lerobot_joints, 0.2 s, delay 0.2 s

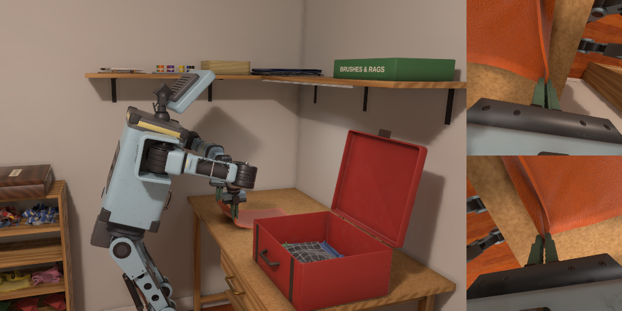R joints 96 13 -102 99 -107 78 -1, 414 -5 70, 6 -1 -100, 100 -1 6, 6. L joints 95 49 -97 115 81 -80 -23, 384 216 90, -13 -1 -99, -99 0 13, 3. Torso joints 468. Base. Camera -112 -1792 767, 27 94 -21, 96 -27 2
{"right_j1.pos": 96.3, "right_j2.pos": 13.4, "right_j3.pos": -102.1, "right_j4.pos": 98.5, "right_j5.pos": -107.5, "right_j6.pos": 77.7, "right_j7.pos": -0.7, "right_grip.pos": 5, "left_j1.pos": 94.9, "left_j2.pos": 49.1, "left_j3.pos": -97.5, "left_j4.pos": 115.1, "left_j5.pos": 81.3, "left_j6.pos": -80.4, "left_j7.pos": -23.0, "left_grip.pos": 2, "t1.pos": 468.5, "forward.pos": 0.0, "left.pos": 0.0, "turn_left.pos": 0.0}

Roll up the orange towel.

{"right_j1.pos": 93.6, "right_j2.pos": 12.9, "right_j3.pos": -102.8, "right_j4.pos": 96.2, "right_j5.pos": -106.5, "right_j6.pos": 76.6, "right_j7.pos": -2.4, "right_grip.pos": 5, "left_j1.pos": 92.1, "left_j2.pos": 45.1, "left_j3.pos": -97.7, "left_j4.pos": 104.9, "left_j5.pos": 87.5, "left_j6.pos": -81.8, "left_j7.pos": -30.0, "left_grip.pos": 0, "t1.pos": 468.5, "forward.pos": 0.0, "left.pos": 0.0, "turn_left.pos": 0.0}
